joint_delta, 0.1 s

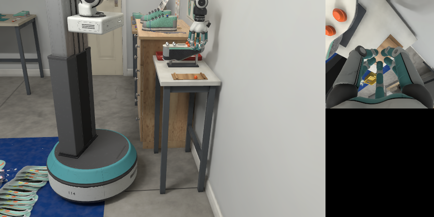R joints -14 42 89 1 48 97, 644 153 977, 0 0 -100, 11 -99 0, 23, tips 0 -19 146, 18 -6 146, 11 16 146, -11 16 147, -18 -6 146. Torso joints 772. Camera 830 -1531 1379, -20 88 -43, 97 23 3

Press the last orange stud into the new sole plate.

R545530499500472395501t500500500i499500500m501500500r500500500l500500500
